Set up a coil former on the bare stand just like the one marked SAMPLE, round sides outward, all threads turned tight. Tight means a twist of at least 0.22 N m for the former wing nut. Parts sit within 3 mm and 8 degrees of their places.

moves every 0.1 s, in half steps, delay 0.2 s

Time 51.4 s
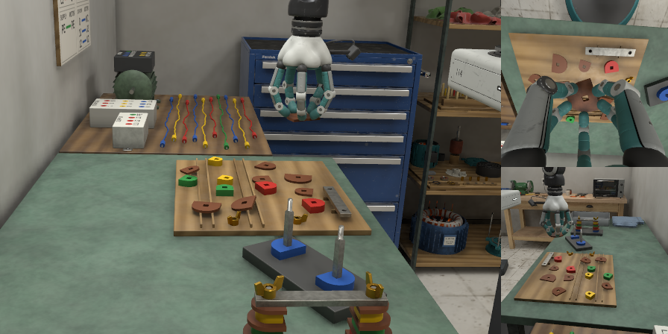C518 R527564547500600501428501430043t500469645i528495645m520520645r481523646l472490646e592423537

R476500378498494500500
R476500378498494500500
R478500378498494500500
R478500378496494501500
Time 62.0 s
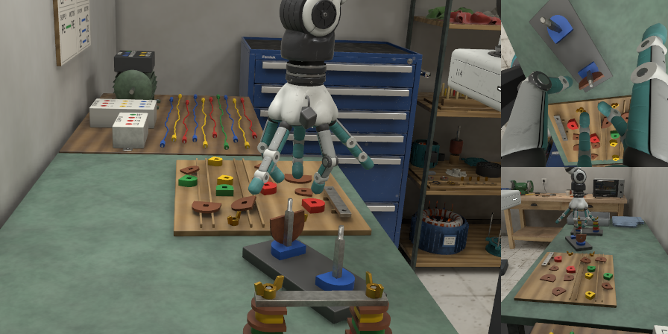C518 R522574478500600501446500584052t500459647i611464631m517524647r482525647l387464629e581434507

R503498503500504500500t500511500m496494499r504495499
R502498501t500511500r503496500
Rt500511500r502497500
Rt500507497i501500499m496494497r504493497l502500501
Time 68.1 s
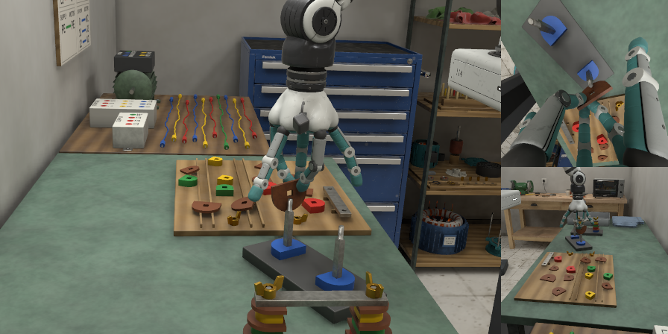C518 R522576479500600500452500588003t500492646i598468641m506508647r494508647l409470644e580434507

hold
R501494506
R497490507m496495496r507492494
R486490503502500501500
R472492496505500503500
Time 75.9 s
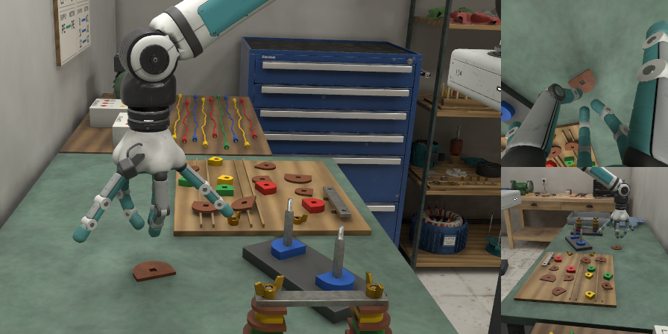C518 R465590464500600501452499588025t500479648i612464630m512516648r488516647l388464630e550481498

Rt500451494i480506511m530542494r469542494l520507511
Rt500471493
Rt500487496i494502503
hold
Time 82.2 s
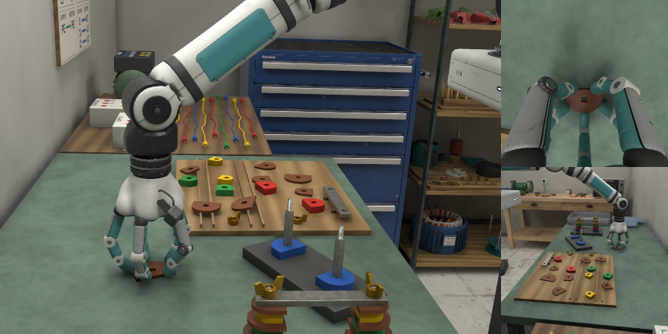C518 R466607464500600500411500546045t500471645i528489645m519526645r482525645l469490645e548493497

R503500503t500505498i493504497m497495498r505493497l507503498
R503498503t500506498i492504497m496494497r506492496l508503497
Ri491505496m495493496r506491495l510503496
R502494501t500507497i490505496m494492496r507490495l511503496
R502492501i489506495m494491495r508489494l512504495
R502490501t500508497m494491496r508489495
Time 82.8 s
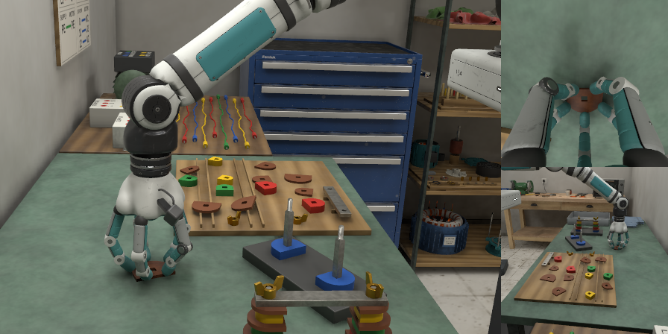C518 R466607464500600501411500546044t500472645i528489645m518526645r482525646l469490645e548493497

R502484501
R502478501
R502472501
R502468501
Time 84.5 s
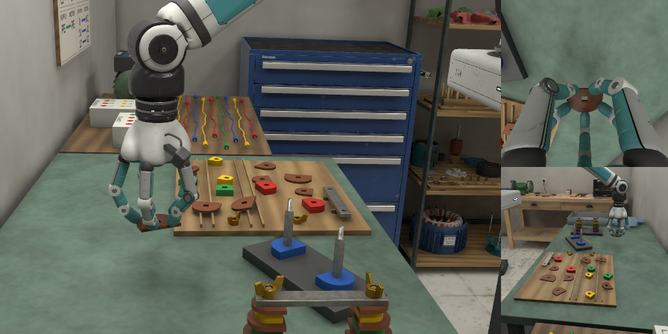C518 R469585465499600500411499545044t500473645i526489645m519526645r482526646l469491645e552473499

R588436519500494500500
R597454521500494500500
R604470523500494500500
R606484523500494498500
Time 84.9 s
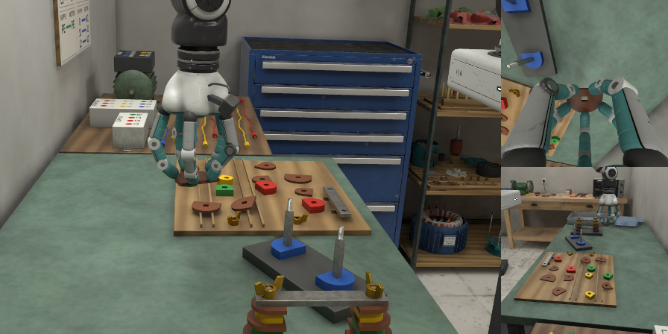C518 R484568467498600500409499541044t500473645i526489645m519526645r482526646l469491645e564450502

R602494522501496498500
R588498519502498500500
R573498516500498500500
R550498511500498498500
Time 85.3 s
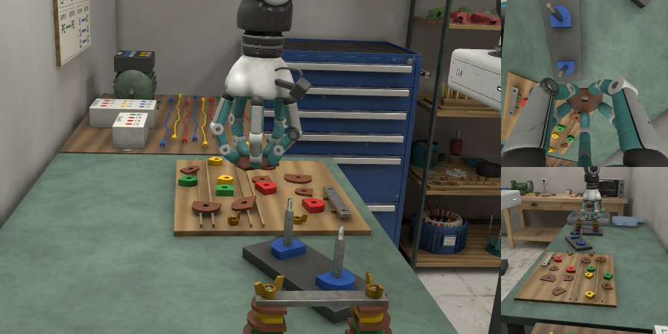C518 R507564472498600500407498537044t500473645i526489645m518526645r482526646l469491645e578436506

R528498508
hold
hold
hold
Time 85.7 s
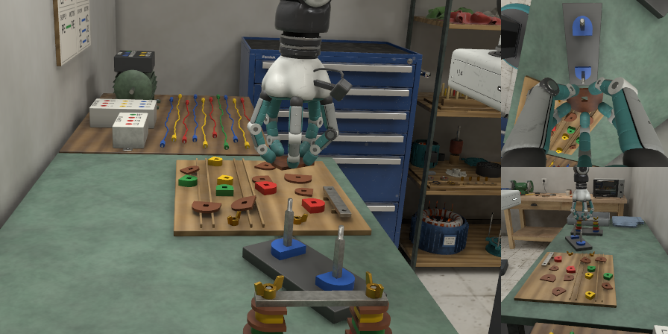C518 R518564474498600500407498536044t500473645i526489645m518526645r482526646l469491645e585431508

R502518501
R502536501
R502542501
R502540501500500500500
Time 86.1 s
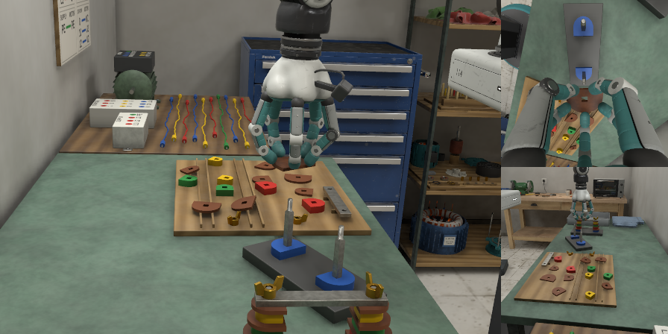C518 R518566474499600500407499536044t500473645i526489645m518526645r482526646l469491645e584431507

R502536501
R500530502
R502524501
R502520501
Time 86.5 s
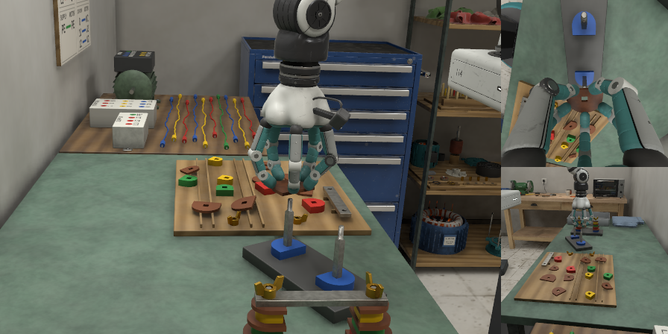C518 R518575474499600501407499536044t500473645i526489645m518526645r482526646l469491645e579436505

R503520503
R501520504
R500520502
R502524501
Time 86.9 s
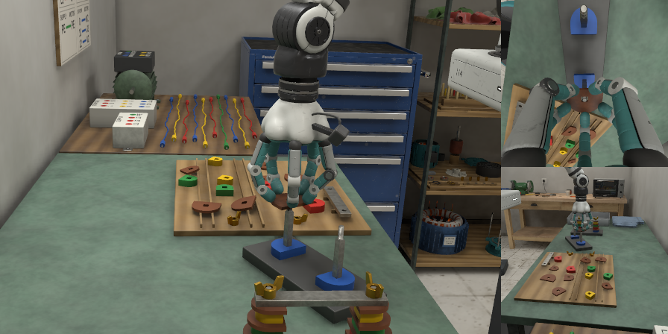C518 R519581474499600501407499536044t500473645i526489645m518526645r482526646l469491645e576438503

R502536501
R502546501
R502550501
R500548502
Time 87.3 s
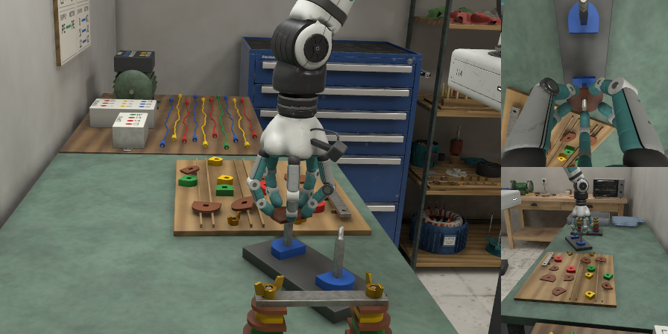C518 R518587474499600501407499536044t500473645i526489645m518526645r482526646l469491645e573442502

R502532501
R503514503t500506497i491506496
R503504503t500502498i496505497m496494497r504493496l507501497
Rt500493500i506501500m502501500r498501499l498498500
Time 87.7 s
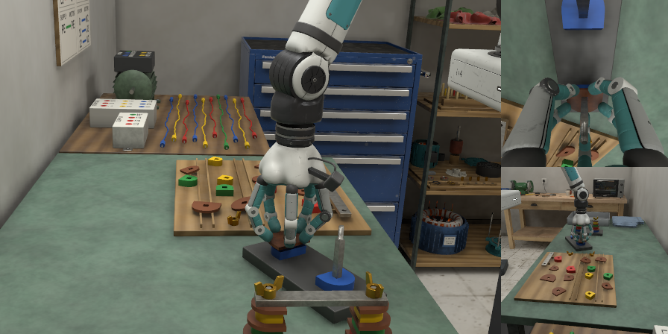C518 R518597474499600501407499536044t500473645i525488645m519526645r482526646l469491645e568448499

Rt500486501i513499502m505507501r494507500l492497501
Rt500487502i514499502m506508501r493509501l491497501
Rr495507501l493498501
Ri504499501m502503501
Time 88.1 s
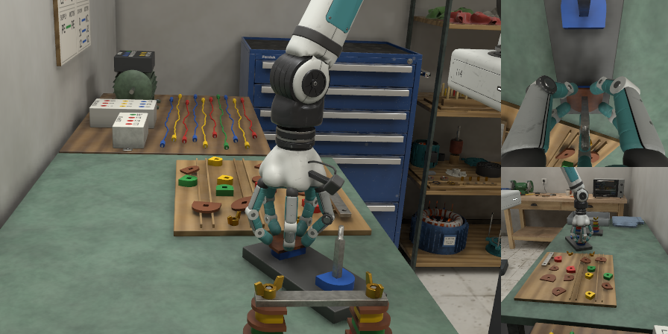C518 R518598474499600501407499536051t500467645i530489645m520528646r481527645l468489645e567449499

hold
hold
hold
R500478502
R500456502
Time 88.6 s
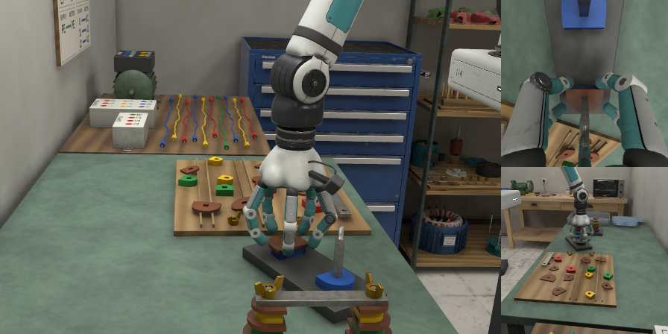C518 R519598474499600501407499536067t500459647i540487647m524534647r476534646l461487646e567449499

R502426501
R503402503t500502500i498501499m499498499r501499500l501500500
R505388519i496501499m497496499r502498500l503501500
R506390542t500506498i490503497m494492497r505493498l508502498
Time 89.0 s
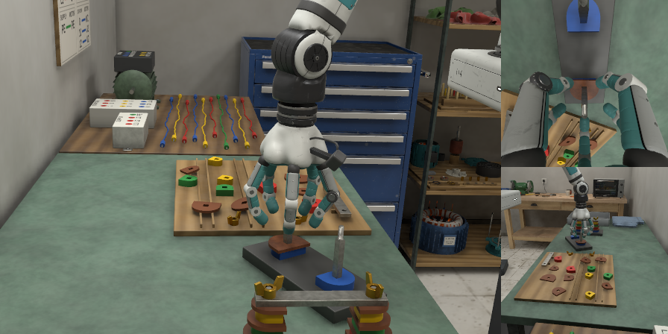C518 R518586474499600500407499536067t500459647i540487647m524534647r476534646l461487646e572443501

R510416578t500501500i499500500m500500501r499500500l499500500
R515448607500502498500t500499501i502499501m501502501r499501501l498499501
R516478624t500497501l497499501
R517494627502502500500m501501500
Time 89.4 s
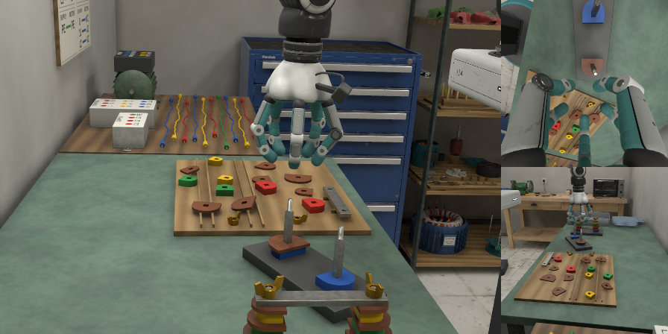C518 R520566486499600500407499537058t500463646i534489646m521530646r478530646l464488646e584430511

R518498629502502500500
R518500629
R518500629502502500500
R518502629502502500500
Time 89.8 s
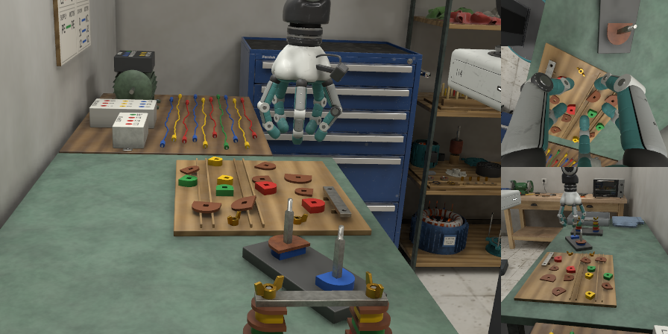C518 R523564514499600500407499538063t500460647i537488647m523532647r477532647l463488646e590425523

R518510629502502500500
R520520629502502500500
R519534625502502500500
R515550618502502500500
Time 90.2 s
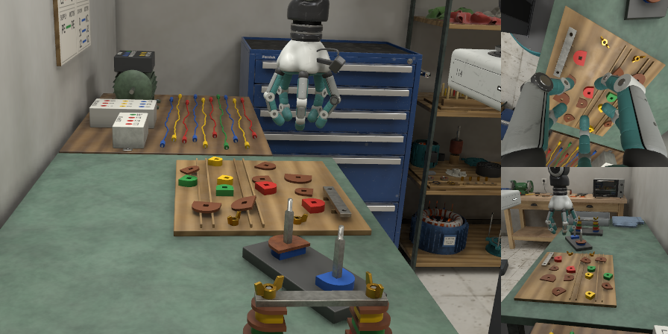C518 R527565542500600500408500539063t500460647i537488647m523532647r477532647l463488646e591424534

R512568606502502500500
R513582589
R511584563
R507576537
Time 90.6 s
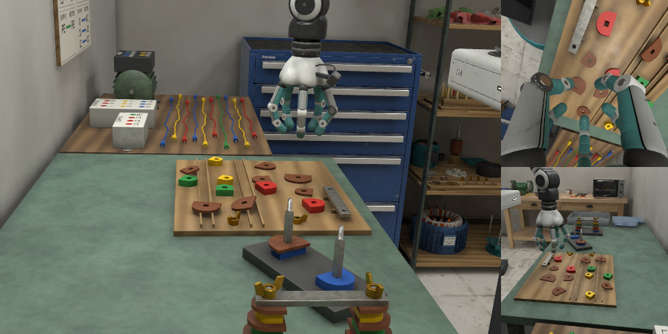C518 R530578566500600499409500541063t500460647i537488647m523532647r477532647l463488646e584429546

R502554518
R503530505
R502512500
hold
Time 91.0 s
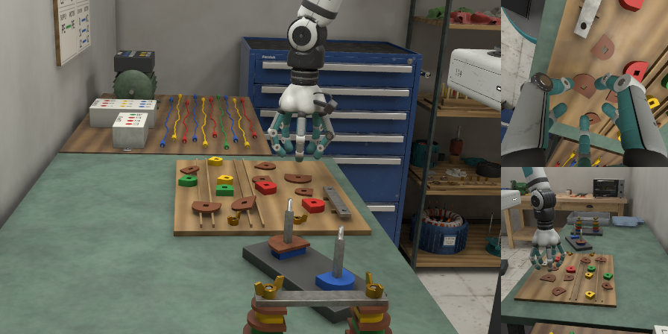C518 R531592573500600500409500540063t500460647i537488647m523532647r477532647l463488646e574438554

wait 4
R502500500
hold
hold
hold
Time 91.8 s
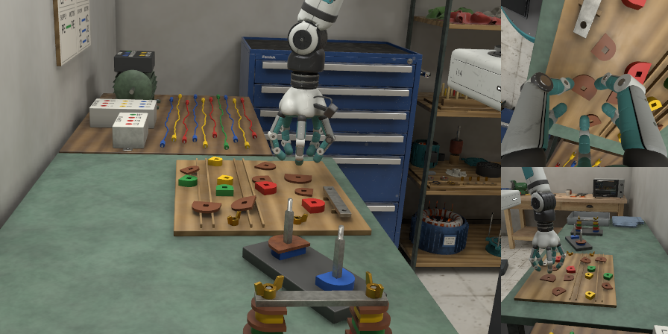C518 R531593573500600500409500540063t500460647i537488647m523532647r477532647l463488646e573439555

R502516500
R502532500
R500538500
R502534500
R504528499
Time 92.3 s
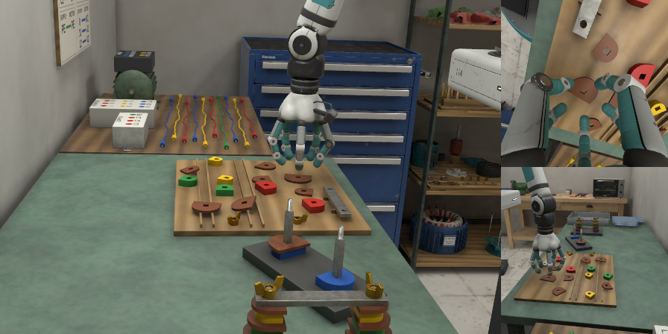C518 R531597573500600500409500541063t500460647i537488647m523532647r477532647l463488646e571442556

R502522501
R502516501
R500508500
R502504500
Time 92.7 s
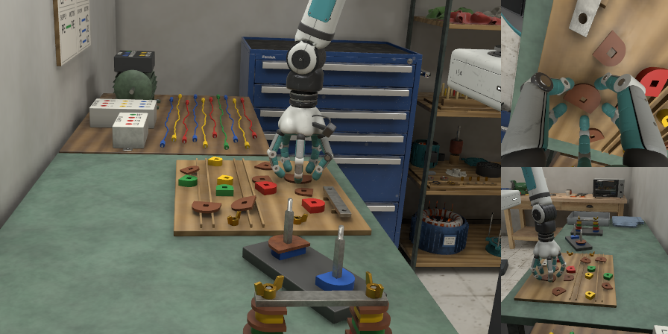C518 R531604573500600500409500540063t500460647i537488647m523532647r477532647l463488646e567447558

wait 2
Rt500502500i499501500m499499500r502498500l501500500
Rt500505500i496502500m497496500r503496500l504501500
hold
Rt500505500i496502500m497496500r503496500l504502500
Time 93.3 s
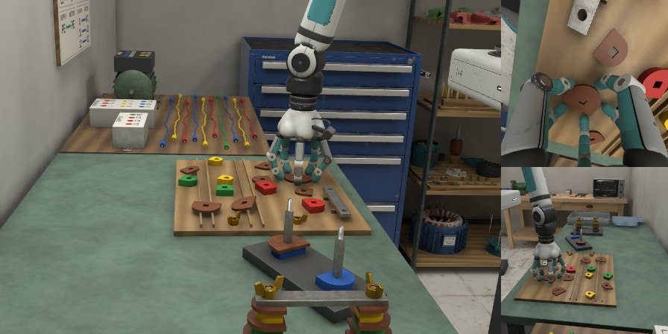C518 R531605573500600500409500540063t500461647i537487646m523531647r477532647l463488646e566448558

Rt500505500i496502500m497496500r503496500l504502500
Rt500501500i496502500m500499500r503496500l504502500
Ri496501500m500500499r501500500l500499500
Rt500500499i495501500l499499500
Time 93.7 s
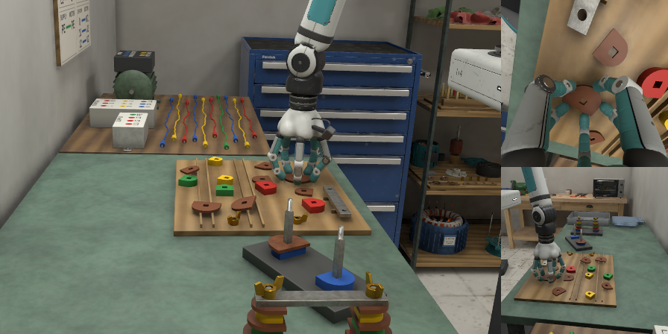C518 R531605573500600500409500540054t500465647i533489646m521528647r479528647l467489647e566448558

Rt500505498i496501498m496495498r504495498l505501498
Rt500508498i493502497m494492498r506492497l510503497
hold
Rm495494498l507502498
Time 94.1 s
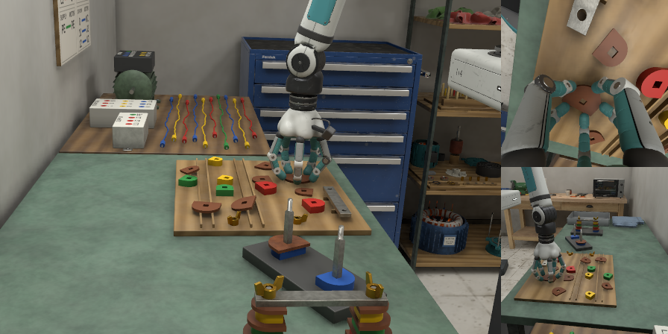C518 R531605573500600501409500541052t500466646i530490646m520527646r480527647l468490646e566448558

Ri495502498r506494497l507501497
R504502499t500503499i494502498m495494497r506494497l508501497
R504500499t500504498i492503497r507493496l509502496
R504498499t500505498i491503497m494492496r508492496l511502496
R504496499t500506498i490503496m493491496r509491495l512502496
R504494499t500507497i489504495m492490495r509491494l512502495
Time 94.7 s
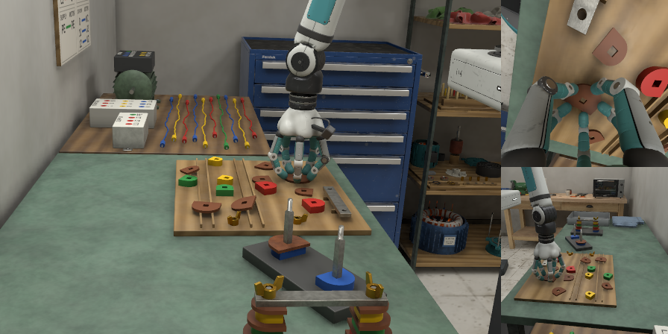C518 R531604573500600500409500540045t500470645i528491645m519524646r480524646l470492646e566447558

R502492500t500508497i487505495m491490495r510491495l513501495
R502486500
R502480500
R500472500
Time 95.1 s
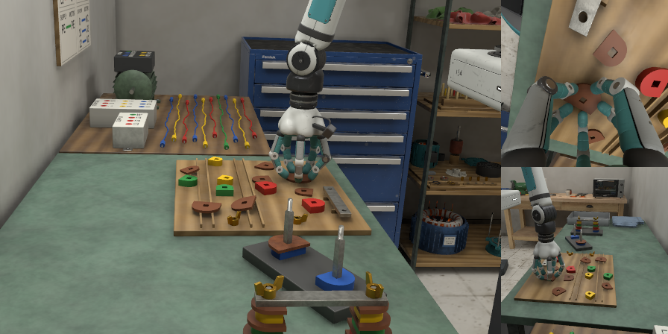C518 R531603573500600500409500541044t500470646i528490646m519524646r480521645l471494645e567447558

R502468500
R502466500
R502468500
R500480500
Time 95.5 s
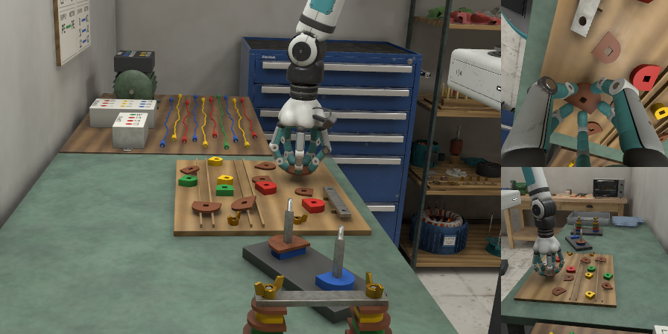C518 R531598573500600501409500540043t500470646i529490646m519524646r481520645l472494645e570443556

hold
R500498502
R502498501
hold
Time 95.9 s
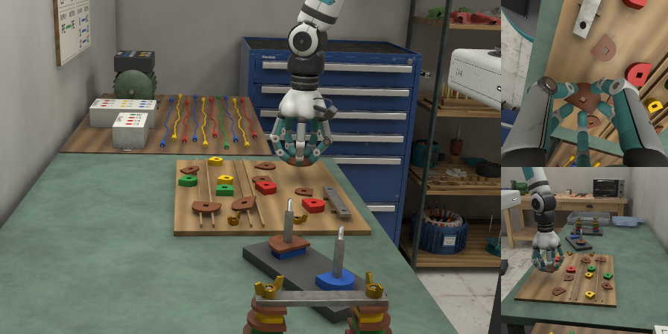C518 R531594573500600500409500541043t500470646i529490646m519524646r481520645l472494645e573440555

hold
R501480498
R503460493500498500500
R503434477498494500500
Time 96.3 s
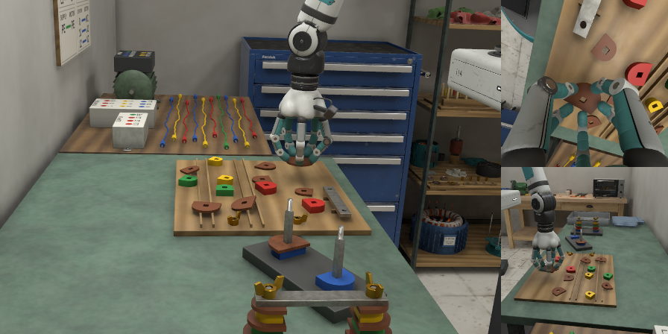C518 R531593573500600500409500541043t500470646i529490646m519524646r481520645l472494645e573440555

R502416456498490500500
R500412430500486500500
R502422409500484500500
R502438393498484499500
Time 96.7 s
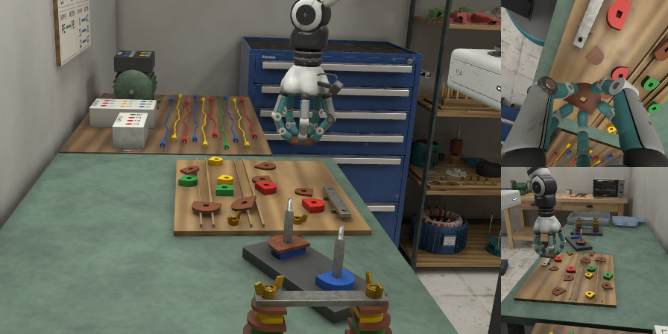C518 R531578566499600500406499535043t500470646i529490646m519524646r481520645l472494645e582431549

R502452385498482499500
R503468380498480499500
R503482378498478500500
R502494376496478501500
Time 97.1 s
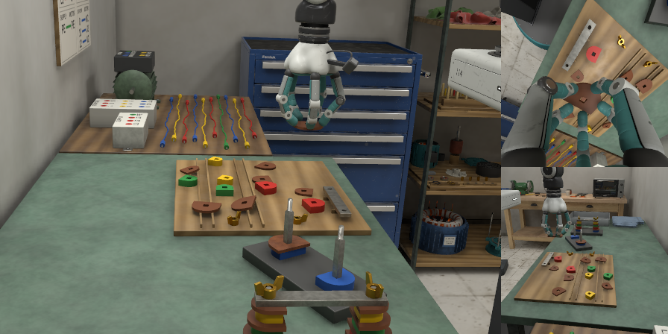C518 R531565542500600500403500523043t500470646i529490646m519524646r481520645l472494645e593423536

R500498375496478499500
R500500375498478499500
R502500374498478500500
R502500374496478501500
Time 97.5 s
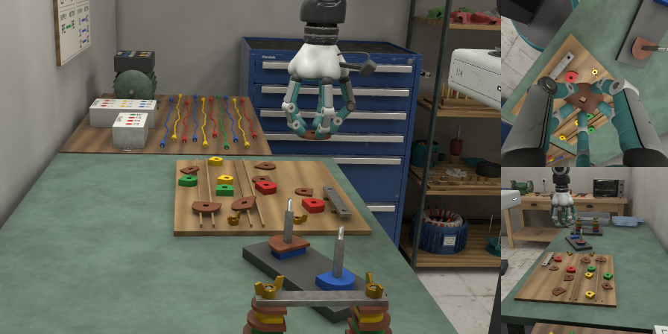C518 R531564515500600499400500506043t500470646i529490646m519524646r481520645l472494645e595422527

R502500374496480499500
R500500377496480499500
R500500377496480499500
R502500376498484499500
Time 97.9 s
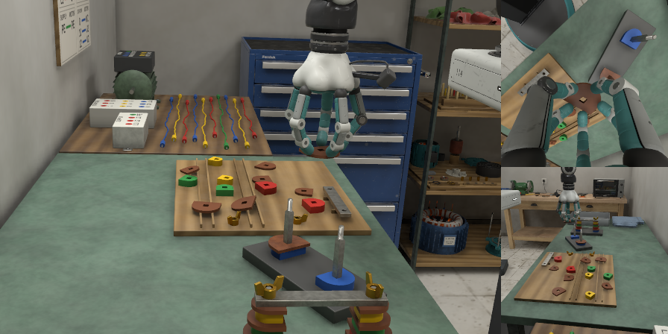C518 R531564487500600499400500490043t500470646i529490646m519524646r481520645l472494645e593424516

R501500381498486500500
R500500395498488500500
R501500416498492500500
R502500446498496500500
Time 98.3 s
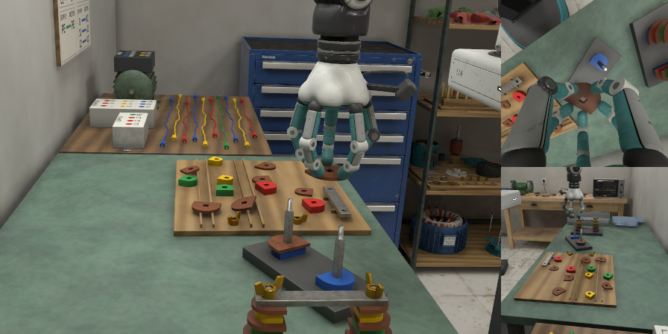C518 R531564460501600498402500478043t500470646i529490646m519524646r481520645l472494645e590429505

R501500471
R502498489498498499500
hold
R501498504498500500500
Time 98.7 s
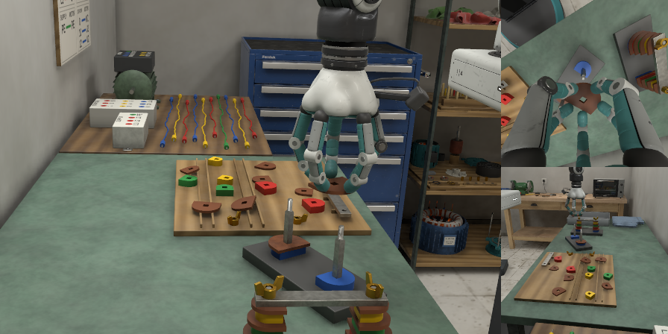C518 R531564449501600498403500475043t500470646i529490646m519524646r481520645l472494645e589432498

hold
R502498501
R504502501
R512516497
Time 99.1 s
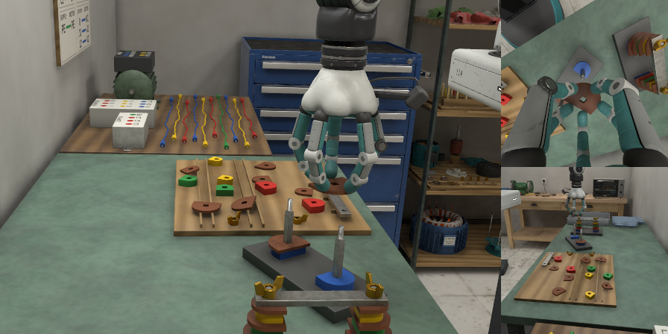C518 R531564449501600497403500475043t500470646i529490646m519524646r481520645l472494645e589432498

R521534495
R519542495
R512540499
R506536501
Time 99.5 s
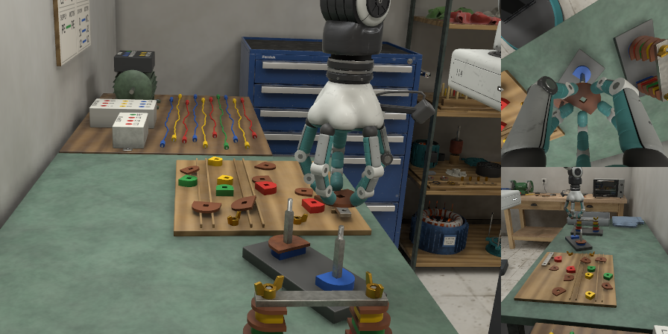C518 R534570448501600497403501475043t500470646i529490646m519524646r481520645l472494645e588433496

R502528501
R502524501
R502520501
R503520503
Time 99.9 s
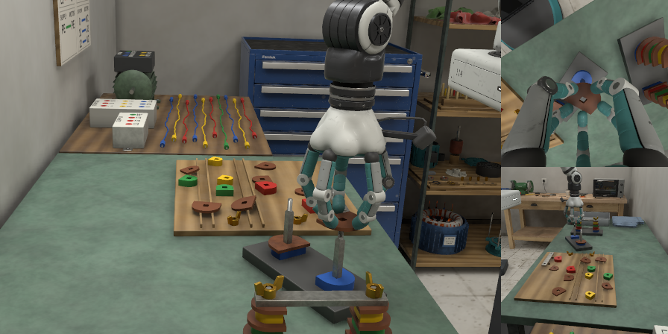C518 R535577448501600497403500475043t500470646i529490646m519524646r481520645l472494645e585437493

R501520504
R500522502
R502524501
R502534501
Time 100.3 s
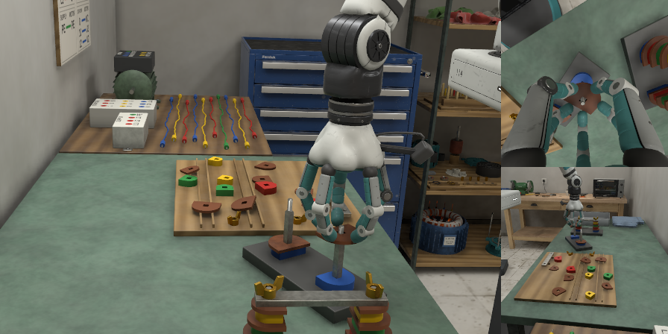C518 R535583448501600497403500475043t500470646i529490646m519524646r481520645l472494645e583439491

R502546501
R502552501
R502548501
R502532501
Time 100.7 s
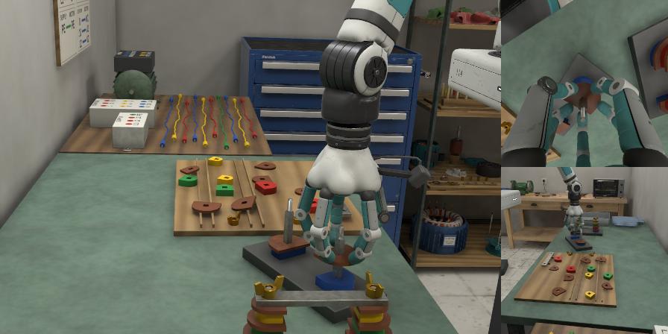C518 R535592448501600497403501475043t500470646i529490646m519524646r480520645l472494645e579444488

R502514501i487505494r509493495
Rt500504498i493503496m495494497r506497497l506499498
R502500501t500495500i503500499m501503499r500506500l497495500
Rt500490501i510498500m505509501r495512501l490493502
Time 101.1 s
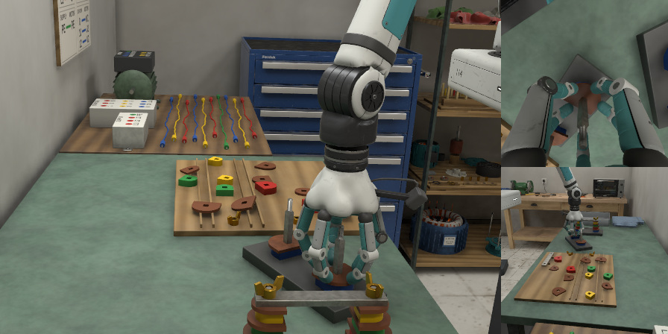C518 R535598448501600497403500475043t500470646i529490646m519524646r480520645l472494645e576449486

Rt500489501i511497501m506510501r495513501l488493502
Rt500493501l491496501
Rl496499500
Rm501501500r500501500
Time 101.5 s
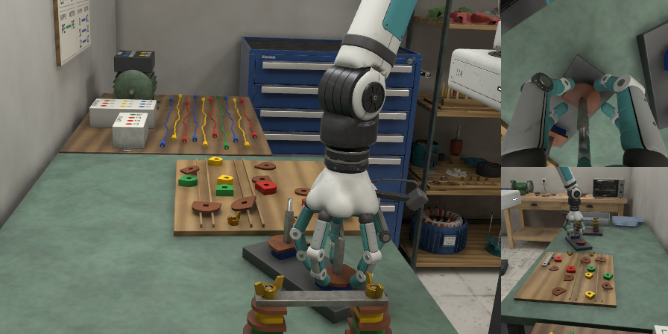C518 R535598448501600497403500475063t500460646i537488646m523532646r477531646l463488647e576449486

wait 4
R501496504
hold
hold
hold
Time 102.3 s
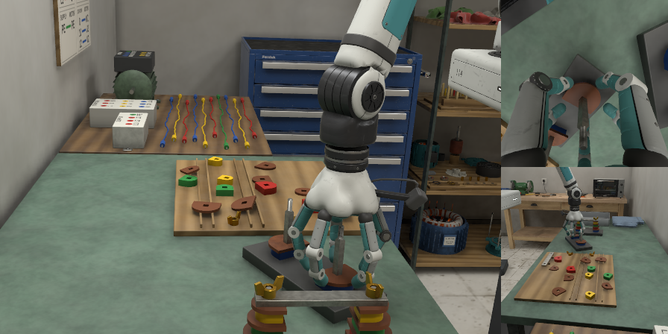C518 R535598448501600497403500475067t500459647i540487647m524534646r476534646l460487647e576449486

R502480501
R502460501
R502446501
R502440501
R500436502
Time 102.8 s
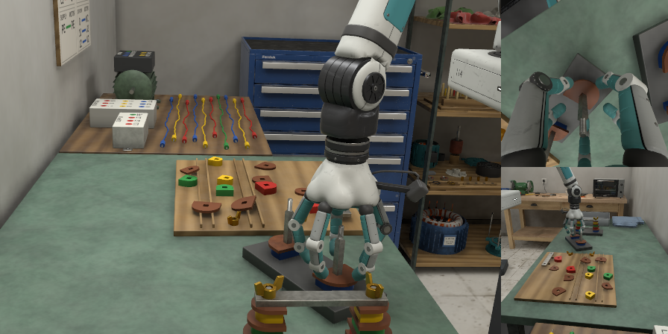C518 R535594448501600497403500475067t500459647i540487647m524534646r476534646l460487647e578446487

R500438502
R503444503
R503456503
R500474502
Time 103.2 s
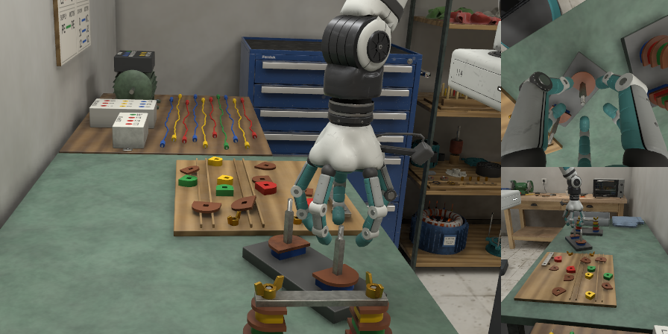C518 R535581448501600497403500475067t500459647i540487647m524534646r476534646l460487647e583439492

hold
hold
hold
hold
